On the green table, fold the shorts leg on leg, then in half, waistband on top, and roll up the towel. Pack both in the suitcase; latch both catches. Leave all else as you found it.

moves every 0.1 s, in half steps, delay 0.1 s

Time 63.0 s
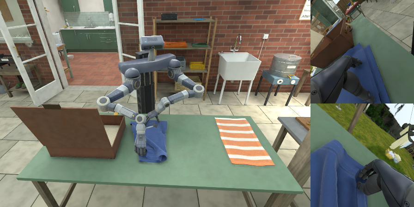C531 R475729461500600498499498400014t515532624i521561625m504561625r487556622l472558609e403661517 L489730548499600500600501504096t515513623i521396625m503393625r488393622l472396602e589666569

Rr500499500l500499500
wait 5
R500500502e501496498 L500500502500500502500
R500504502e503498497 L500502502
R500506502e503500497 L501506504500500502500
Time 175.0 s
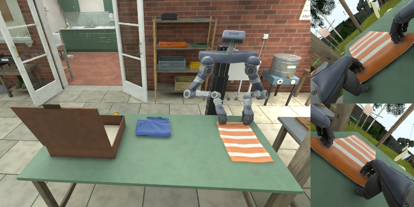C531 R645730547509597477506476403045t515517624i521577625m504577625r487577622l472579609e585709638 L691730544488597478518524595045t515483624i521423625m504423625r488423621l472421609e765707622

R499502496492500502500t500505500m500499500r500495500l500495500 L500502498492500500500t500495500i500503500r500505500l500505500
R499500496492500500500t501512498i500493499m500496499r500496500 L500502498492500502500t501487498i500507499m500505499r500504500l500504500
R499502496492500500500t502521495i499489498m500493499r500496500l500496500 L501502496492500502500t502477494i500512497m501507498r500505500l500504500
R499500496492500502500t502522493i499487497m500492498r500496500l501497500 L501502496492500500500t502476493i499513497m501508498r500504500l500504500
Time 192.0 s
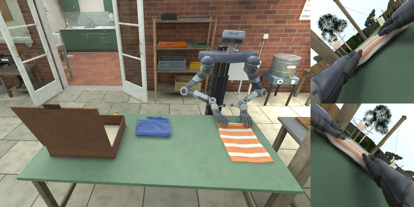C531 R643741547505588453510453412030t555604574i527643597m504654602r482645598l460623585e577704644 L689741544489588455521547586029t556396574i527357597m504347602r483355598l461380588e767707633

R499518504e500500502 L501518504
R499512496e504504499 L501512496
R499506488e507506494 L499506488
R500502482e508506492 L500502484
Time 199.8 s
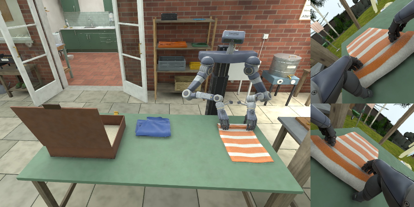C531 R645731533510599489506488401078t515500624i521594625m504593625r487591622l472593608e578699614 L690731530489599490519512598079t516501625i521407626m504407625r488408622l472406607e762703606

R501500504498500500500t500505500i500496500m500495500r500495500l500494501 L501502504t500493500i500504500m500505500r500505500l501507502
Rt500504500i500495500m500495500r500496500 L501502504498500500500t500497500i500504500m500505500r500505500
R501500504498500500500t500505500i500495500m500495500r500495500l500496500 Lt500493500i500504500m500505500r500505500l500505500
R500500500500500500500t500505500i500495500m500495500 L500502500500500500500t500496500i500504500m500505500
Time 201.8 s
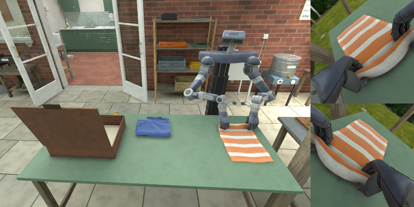C531 R644729531512596524506523403028t516527623i521570625m504571625r488572622l472573609e579688597 L690730528492596525519477595017t516466621i521435624m504432624r488432622l472430609e759693588

R500496490528500498500t500499500i500499500m500499500r500499500l501499500 L500494490529500499500i500494501r500497500l500496500
R500494492528500498500i500499500 L500494492526500498500
R499496494526500498500t500501500 L499496494524500498500
R499496496515500501500 L499496496516500498500
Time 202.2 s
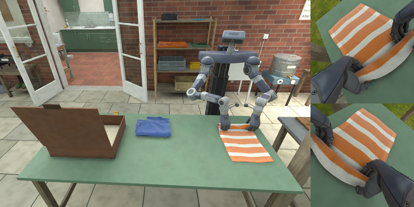C531 R644728529514589544506544410036t515521624i521572625m504572625r488572622l473575609e584683589 L690728526493589545518456588034t515478624i521428625m504428625r488428622l472425609e755687579

L500498500
R501498504500500500500
hold
hold
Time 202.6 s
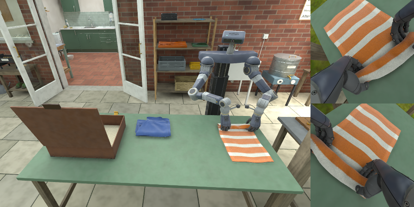C531 R644728529514585550506550414035t515522624i521572625m504572625r488572622l473574609e586681586 L689728526494585552518450585035t515478624i521428625m504428625r488428622l472425609e752685577

hold
R496500507492500500500t500496500i500504500m500504500r500504500l500504500
R495498514486500501500m500505500r500505500l500505500
R495498515484500502500t500493500i500507500m500507500r500507500l500507500
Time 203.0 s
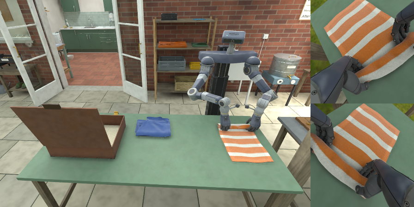C531 R644728529514587547506546412039t515520624i521574626m504574625r488574622l473576609e585682588 L690728525494585552518450585035t515478624i521428625m504428625r488428622l472425609e752685577

R499498515484500502500t500496500i500503500m500504500r500504500l500503500e482508521
R499500515484500502500t500493500i500507500m500507500r500507500l500506500 Lm499500501
R499500515484500502500t500497500i500503500m500503500r500503500l500503500
R501504514478500501500t500495500i500505500m500504500r500504500l500504500
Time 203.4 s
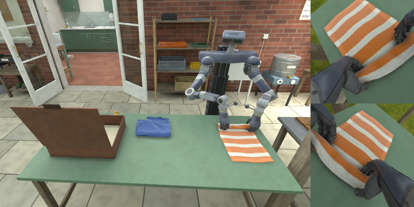C531 R643728532513593536506535407052t515513624i521580626m504581625r488581622l473583609e581685593 L690728526494585552518450585035t515478624i521428625m504428625r488428622l472425609e752685577

R501508512467500501500i500502500l500502500
R500508510466500502500t500498500 Lm500499500
R500508510466500502500t500499500i500501500m500502500r500502500l500501500e489528550
R500510510466500502500r500501500e492528553
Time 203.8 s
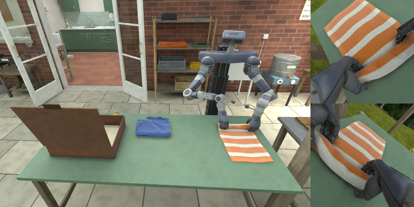C531 R643730533511599513505512401058t515510624i521583626m504583625r488583622l472586609e578691602 L689728526494585552518450585035t515479624i521428625m503428626r488428622l472425609e752685577

R502510508467500501500t500501500m500501500r500497500l500497500e498530552 Lm501499500
R503506503480500503500t500506500i500497500m500499500r500494500l500493500
R501502498492500502500t500504500m500497500r500497500l500498500
R501500496t500504500i500495500m500495500r500497500l500498500 Lm500499500
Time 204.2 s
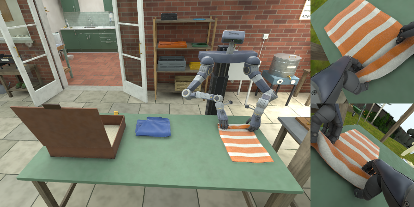C531 R644731533510599493505493400055t515513624i521582626m504583625r488580622l472581609e577697612 L689728526494585552518450585035t515479624i521428625m504428625r488428622l472425609e752685577

R499500496498500500500t500507500m500498500r500497500l500498500
R499500494t501519497i500491499m500496499r500496500l500496500
R501500496t502531493i500485498m500493499r500496500l500496500
R501500496498500499500t503530492i499484497m500490499r500495500l500495500
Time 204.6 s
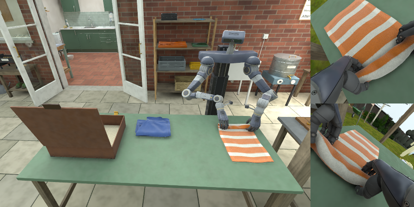C531 R644732532510599492505492401037t515524623i521575625m504578624r488577622l472579609e577697612 L689728526494585552518450585035t515479624i521428625m504428625r488428622l472425609e752684577

R501500496t502521493i499486497m500489499r500493500l500493500
R501500496498500500500t501512496i500489497m500491499r500492500l500492500
R501498496t500507498i500490498m500492499r500493500l500493500
R501498496498500500500r500494500l500494500
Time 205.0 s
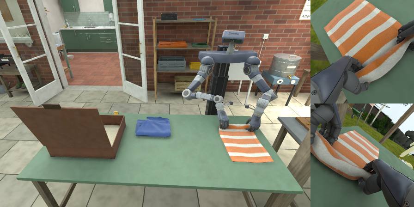C531 R644732530510599491506490401009t518544619i521565624m504569624r488569622l472571609e577697612 L689728526494585552518450585035t515479624i521428625m504428625r488428622l472425609e752684577

R499500496t499506498
R499500494510500500500t499505499m500495500r500496500l500496500
R499496494522500499500t499504500
R500496492528500498500t499503500i500493499
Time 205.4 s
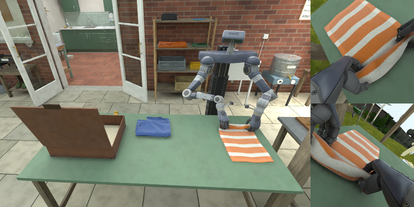C531 R644731529510599496506495400007t518543620i520564624m504565624r488563622l472565609e577696610 L689728526494585552518450585036t515479624i521428625m504428625r488428622l472425609e752684577

R500496492528500498500t498502500r500498500l500498500
R501496494529500499500t498500501i500495499r500498500
R499496496531500499500t498499501m500499500l500498500 Lm499499500
R499496496530500497500t498497501i500498499r500500499l501500500e512468456
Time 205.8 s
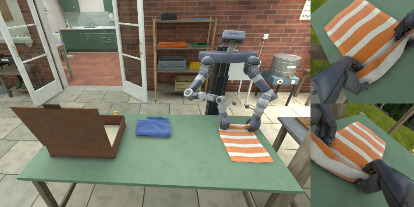C531 R644730528511598518506518402008t518540622i520563625m504563624r488561622l472563609e579690599 L689728526494585552518450585035t515479624i521428625m504428625r488428622l472425609e752684577

R499496496530500497500t498493502i501501501m500501501r500503500l500503500
R501496494530500497500t498490502i501503501m500502501r500505500l500505500
R501496494526500498500t498491502r500505500l500505500
R501496498516500498500t499493501m500502501
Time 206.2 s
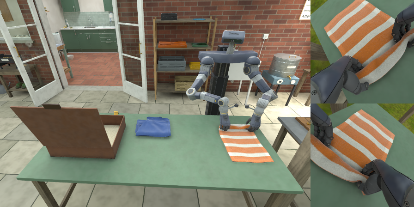C531 R644729528513590541506540409018t516532624i521564625m504564625r488564622l472566610e582684590 L689728526494585552518450585035t515479624i521428625m503428625r488428622l472425609e752684577

Rt499498500
R499498502m500502501 Lm501500500
hold
hold
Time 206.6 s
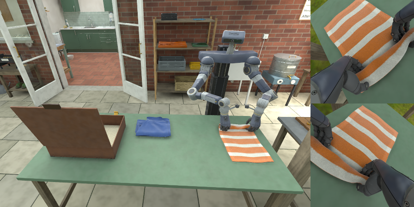C531 R644729528514588545506544411023t515528624i521565625m504566626r488566621l472568609e584682588 L689728526494585552518450585035t515479624i521428625m504428625r488428622l472425609e752684577

Rm499501500 Lm500500501
R500500500t501504499i500498499m500498499r500493500l500493500 L503500503496500501500t500503500i500497500m500496501r500496500l500497500
R500500498t501511497i499494498m500496498 L506498509492500500500
R501502496t502520494i499490497m500494498 L507498513488500501500t500506500i500494500m500492500r500494500l500495500
R501502496t503527490i499486496m500493498 L505500513486500501500m500492500
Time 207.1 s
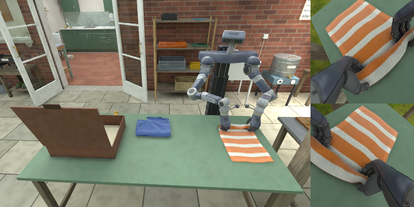C531 R644729527514588545506544411017t515531624i521563625m504564625r487561622l472563610e584682588 L690728526494587549518453586039t515480624i521426625m504426626r488425622l472423609e754685578

Rt502522490i500488496m500494498 L503500514486500501500t500506500i500494500m500490499r500494500l500494500
Rt502521490i500488496m500494498r500499500l500499500 L503500514486500501500e517510519
R500500502t502520491r500498500l500498500 L503502512482500500500m499493500e520514524
Rt501518493m501495499 L503506512472500502500e519526539
